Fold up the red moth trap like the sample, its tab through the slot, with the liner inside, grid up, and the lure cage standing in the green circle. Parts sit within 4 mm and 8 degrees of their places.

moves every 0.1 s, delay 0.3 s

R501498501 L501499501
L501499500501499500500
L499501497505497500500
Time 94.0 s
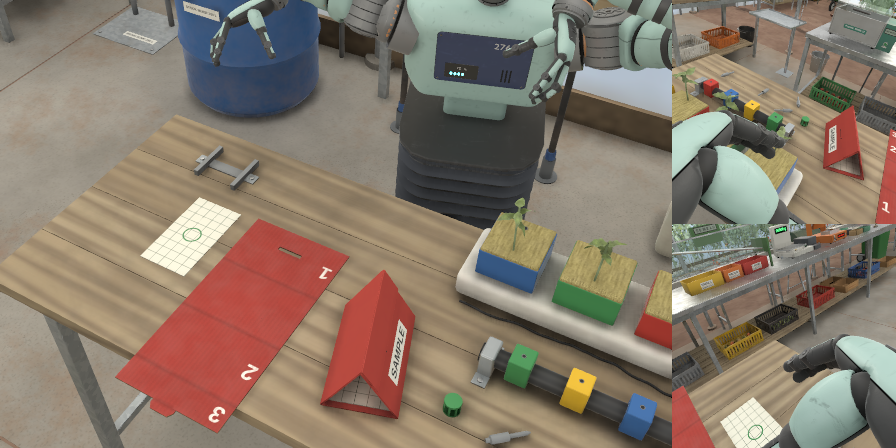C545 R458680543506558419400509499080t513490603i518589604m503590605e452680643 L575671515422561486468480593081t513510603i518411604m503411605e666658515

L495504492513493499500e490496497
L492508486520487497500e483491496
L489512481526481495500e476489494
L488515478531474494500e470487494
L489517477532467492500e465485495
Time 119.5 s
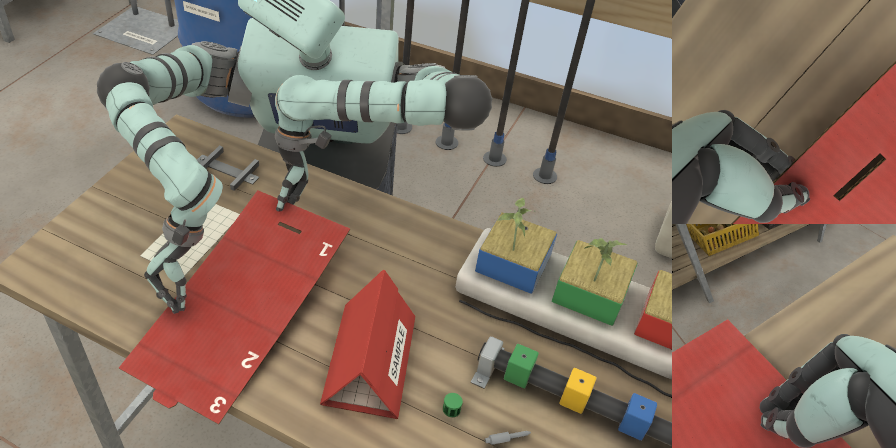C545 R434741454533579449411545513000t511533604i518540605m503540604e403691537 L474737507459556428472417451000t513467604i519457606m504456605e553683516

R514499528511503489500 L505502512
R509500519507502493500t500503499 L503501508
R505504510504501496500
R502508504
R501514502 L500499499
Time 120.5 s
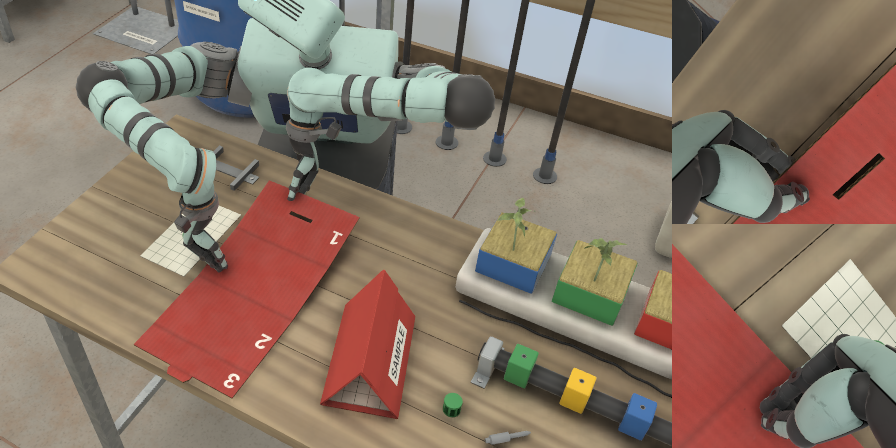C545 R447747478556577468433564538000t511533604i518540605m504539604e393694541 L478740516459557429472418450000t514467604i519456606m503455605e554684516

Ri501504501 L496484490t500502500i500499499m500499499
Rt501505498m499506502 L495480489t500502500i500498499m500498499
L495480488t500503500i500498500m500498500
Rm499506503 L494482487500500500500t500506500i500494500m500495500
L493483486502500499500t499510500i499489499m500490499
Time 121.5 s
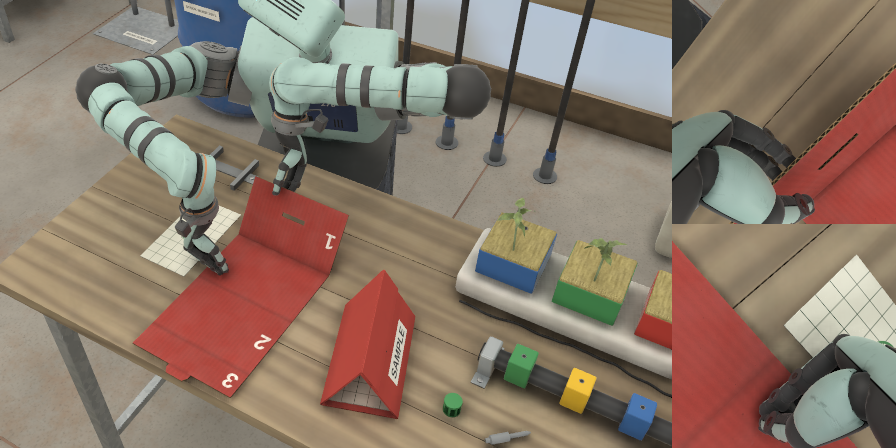C545 R447749479556577469433564538000t512530604i518537604m504535602e393695541 L472726505461562432470421446026t513478604i519439605m503439605e551680518

Rt500505498i501505501 L491496484501500500500i499504500m500504500
Ri502506501 L491497484i500504500m500504500
L492498484i501504500m500504500
Rm499507503 L492499485i501502501m500504501
L492500486m500505500
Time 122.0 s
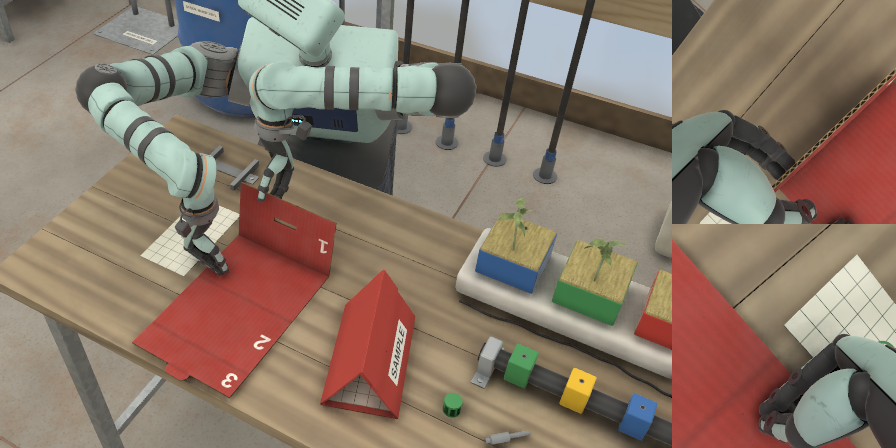C545 R447749479556577468433564538000t512530604i518537604m504535602e393695541 L468723497462565434467424443028t513479604i516439604m504438604e546680517

Rt500504499 L493501486
L495502489i500501500m500505499
L497502493500500500500
L500500500
L504498507501500499500
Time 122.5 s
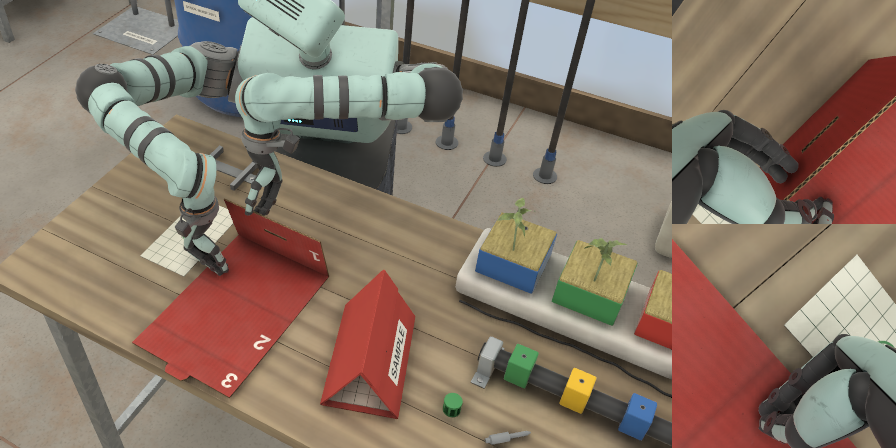C545 R447749479556577469433564538000t512530604i518537604m504535601e393695541 L463724488462565434467424443025t513479604i517442605m504442605e540682516

L509496514502500499500m499502500
L511496519503499499500m499501500
L512497521503499498500m499500500
L512499521
L513503522502500499500m500499500
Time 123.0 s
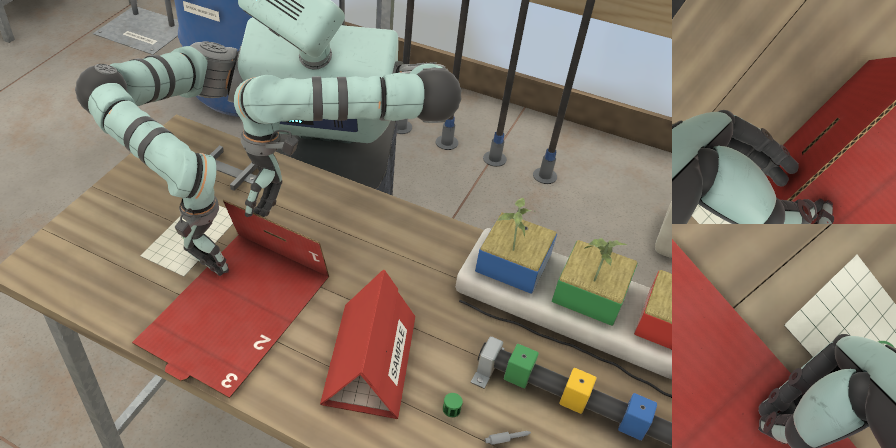C545 R447749479556577469433564538000t512530604i518537604m504535601e393695541 L464724490463567436467426442023t513479604i517442605m504444605e541681517

L514508523
R501502500 L513511522
R501499498 L511512519t500498500i500503500m501503500
R499493495i501506501 L508510514501500499500t500496500i500505500m500505500
R495489491498500501500i501505501 L505507510t500496500i500505500m500505500e503501500
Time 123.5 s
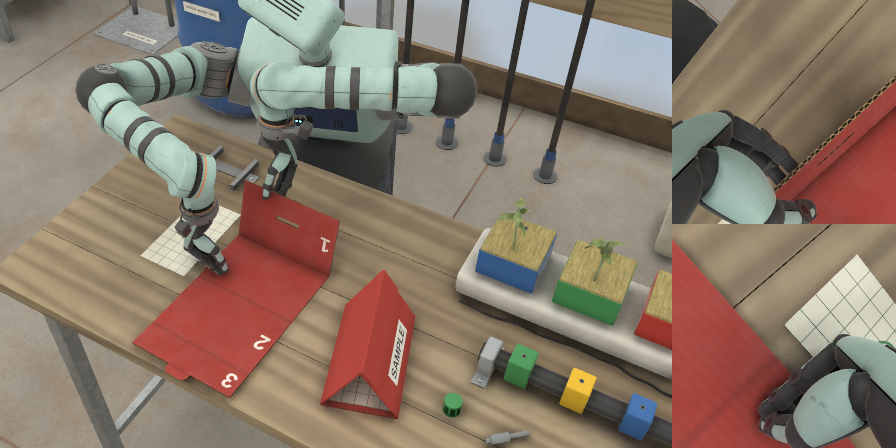C545 R447749479556577469433564538000t512530604i518537604m504535601e393695541 L471725502465570437466428440024t513479604i517442605m503444605e547680517

R491491485492500504500i501503500 L502504507t500496500i500505500m500505500
R489495481486500507500t501507498i500500499m500499500 L502502505t500496500i500505500m500505500
R491499484487500507500t502517492i499493495m501495497 L501501504i500505500m500505500
R494503490491500505500t503519491i499492495m501494497 L501502503t500496500i500506500m500505500
R497507495t502509496i499497497m500497498 L501502502t500496500i500506500m500505500
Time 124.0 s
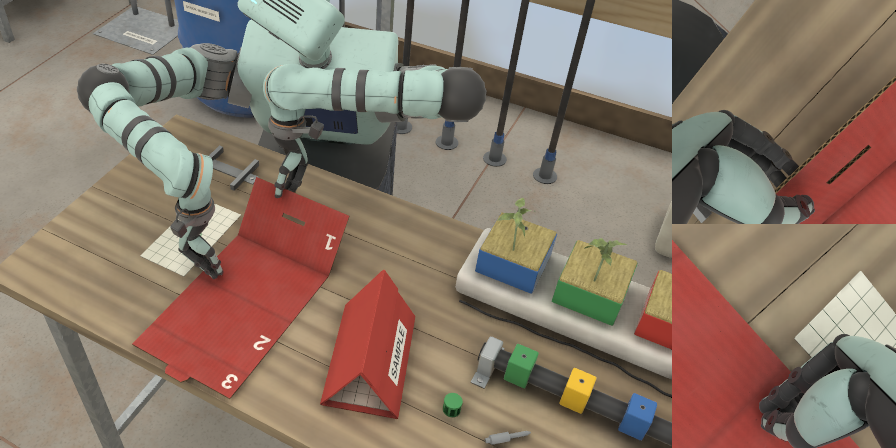C545 R444746472553576463430564533000t511532603i519540605m503542605e394694541 L474731509465570438465429439013t513475604i517449605m503450605e551681517

R499508499t500497501i499506502m500499500 Lt500496500i500506500m500505500
R500506501t500495502i499506503m500501501 Lt500496500
Lt500498499i500503499m500501499
Ri500501500 Lt501491497i500506497m501503498
Lt501485494i499510496m501505497
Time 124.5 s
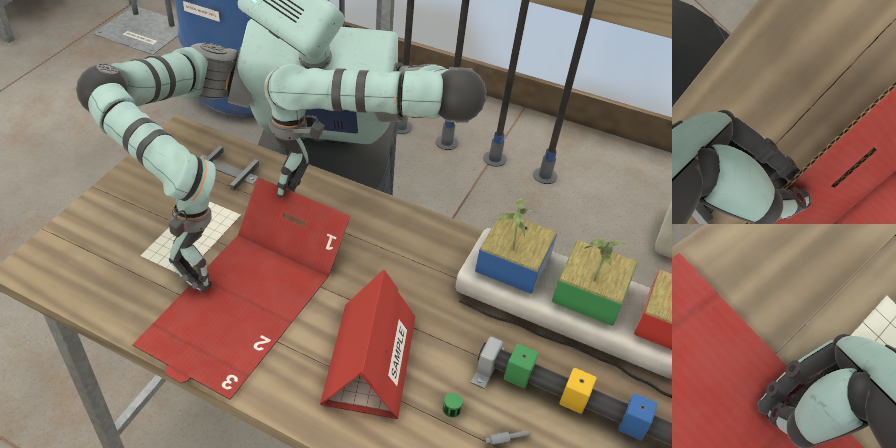C545 R441748468548575455427563526000t512538601i520541604m503538603e393695541 L475731510465570438465429439001t513470605i517456606m503456606e551681517

Rt499499500 Lt502483493i499510495
Rm499505502 Li499511495m500506497
Ri499499500
L501499500
Rt499499500
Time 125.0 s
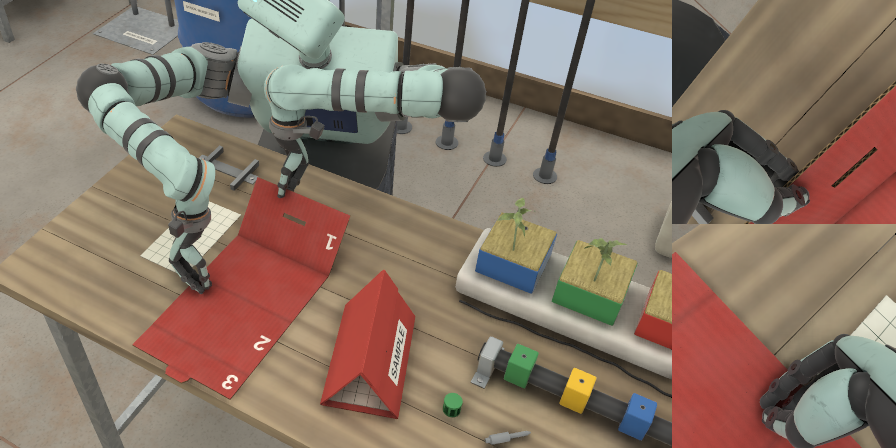C545 R441748468548575455427563526000t513535602i520543605m504536603e393695540 L475732510465570438465429439000t513468604i518458605m504457605e551681517

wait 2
Ri500499500m499506503 L497488493501500500500
L493476485501501500500
L491471482
L490470482501501500500
L490470482501501499500
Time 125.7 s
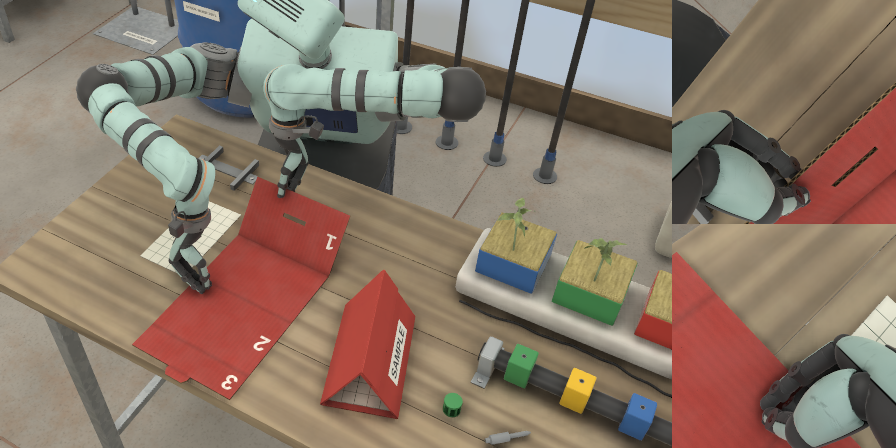C545 R441748468548575455427563526000t513534602i519542605m504536602e393695540 L474728507465571439465430438000t514469604i520458605m503457605e549680518

Ri499499499 L490470482
Rt500499500 L491472483499501500500
L493477485
Ri500498500 L495483489499500501500
L498490494
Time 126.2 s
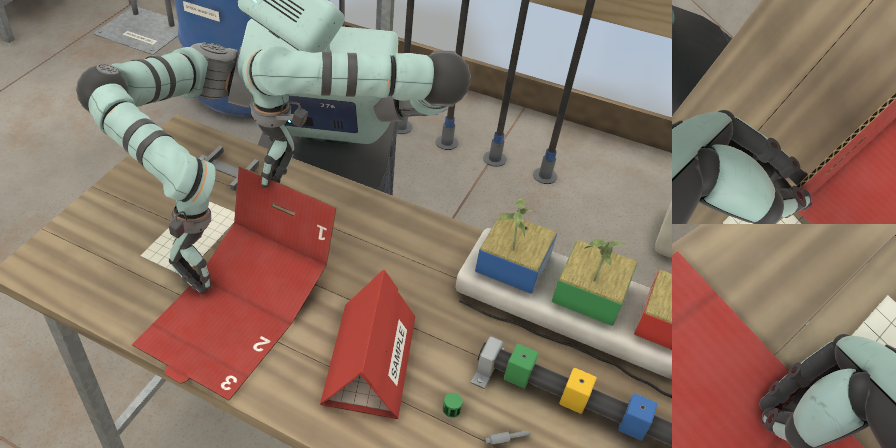C545 R441748468548575455427563526000t513534602i519542605m504536602e393695540 L469714498465573441463432437001t513471604i520459605m503457605e543675521

Ri500498499 L503504502498500501500
L508518511497500501500
L513532519497500501500
L516541524497500502500t502480493
L517543525497500502500
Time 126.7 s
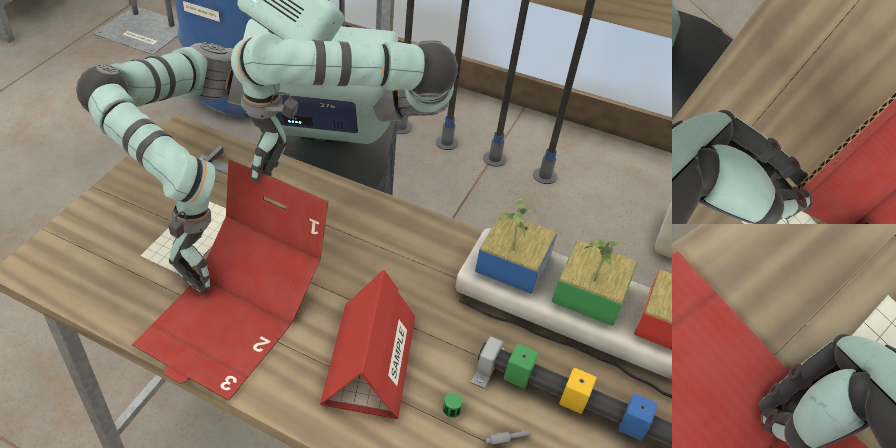C545 R441748468548575455427563526000t513533602i519541605m504536602e393695540 L467708495465574442462432437001t513471604i520459605m503457605e539673523

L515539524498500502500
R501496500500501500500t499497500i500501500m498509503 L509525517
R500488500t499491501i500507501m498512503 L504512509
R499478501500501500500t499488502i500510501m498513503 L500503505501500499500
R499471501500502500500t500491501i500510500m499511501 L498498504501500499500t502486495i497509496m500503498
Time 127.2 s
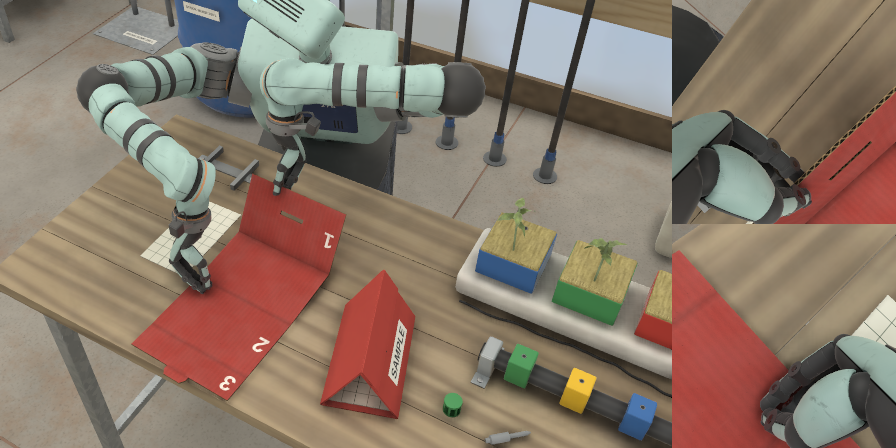C545 R441748468548575455427563526000t513533602i519541604m504536602e393695540 L474728506463569439464428441000t514470604i520459605m504458605e551680518

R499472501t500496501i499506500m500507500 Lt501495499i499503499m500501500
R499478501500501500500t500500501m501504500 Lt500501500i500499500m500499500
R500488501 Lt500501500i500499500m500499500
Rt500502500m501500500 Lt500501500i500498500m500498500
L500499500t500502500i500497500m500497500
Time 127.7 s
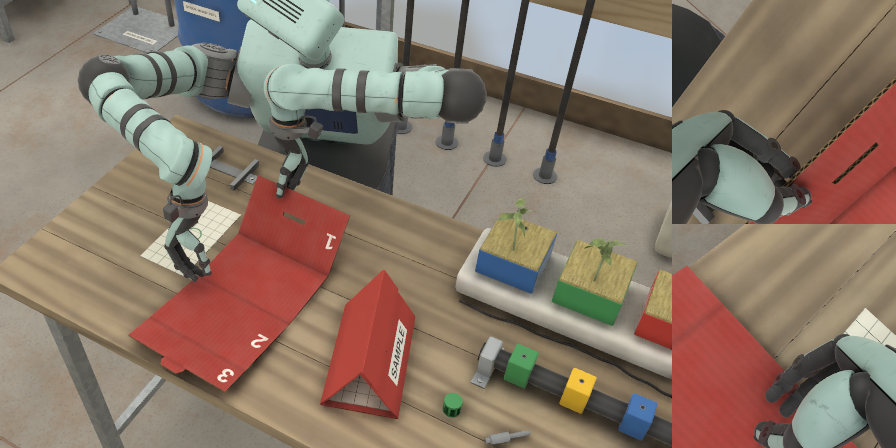C545 R440738468547575454427563528017t512522603i519552605m501552605e395690542 L474730509463570439463429440000t514470605i520459605m503458605e551681517

R500498501t501502500 Lt500505500i501492500m500492500
Lt499510499i500485500m500487500
Lt499508499i499487500m500488500
Lt499504500
Rt500501501m501499500 Li498497500
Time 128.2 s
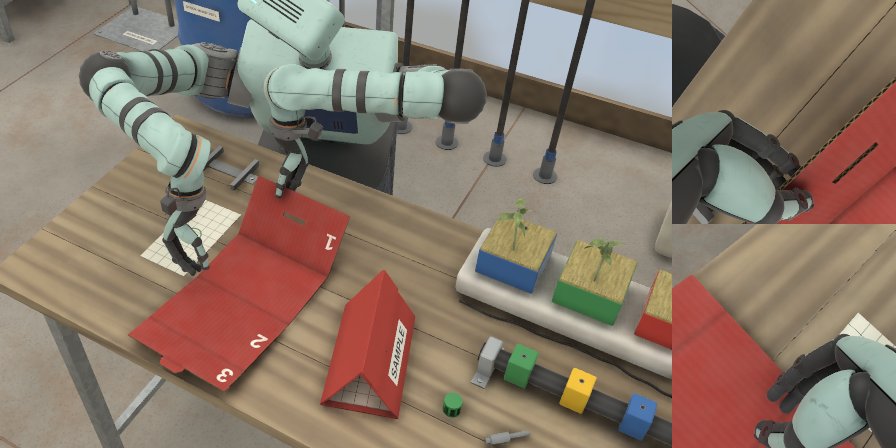C545 R440735468547575453427563528016t512524604i518552605m503553605e395689542 L474731508463570439463429440007t514473605i521455605m503454605e551681517

R499497501499498500500 L502497503t500494500i498504500m500504500
R496491503499491502500t500501500 L505490507i498504500m500504500
R493485505499484504500 L507483510t500495500i499504500m500504500
R491482507500479505500 L507481512t500497500i500501500m500499500
R490482507500476505500 L506482512t500501500m500500501
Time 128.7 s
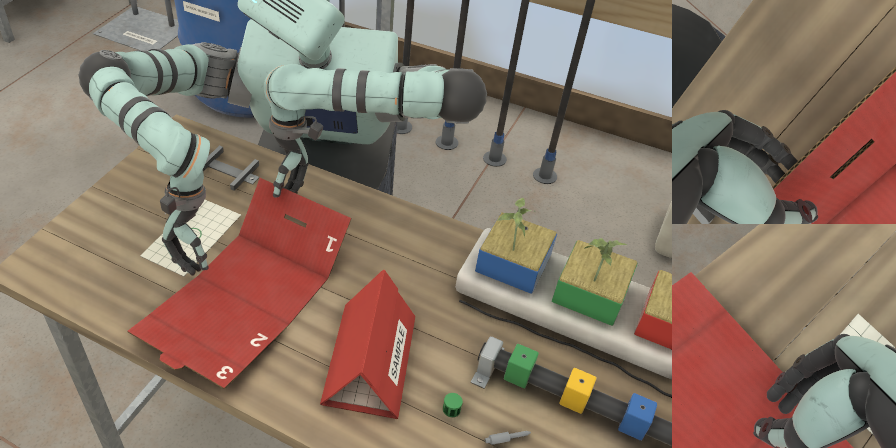C545 R440734468548575454426563526014t513526605i518552605m504553605e395688543 L475730509463570439463429440021t513478604i518444605m503444605e552680518

R489482506500474506500 L504487509t500497499i500502500m500501500
R488484506500473506500 L497493507501499500500t501491497i500506498m500504499
R489486507501473506500 L483497506503499500500t500500501i499500500m500501500
R489491507502474506500 L469499507504500501500t500496499i500502499m500502499
R489497506502476506500 L459500510505499501500t499503501i500497501m500499500
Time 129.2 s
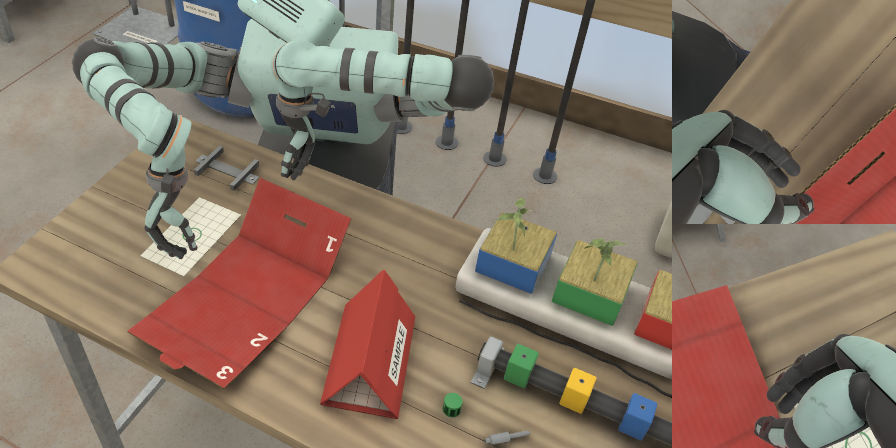C545 R434725471555580477417555491013t513526604i518552605m504552605e391684549 L477722514463570439463429440014t513473604i518447605m503446605e553677520

R489502506503476506500 L457501510506499501500t500503501i500499501
R490508507504475506500 L460501509506499501500m500499501
R491514507504474506500 L468504508505499500500
R491518507505474506500 L476511506505500498500t500501500
R492519506505475506500 L482518504505500496500
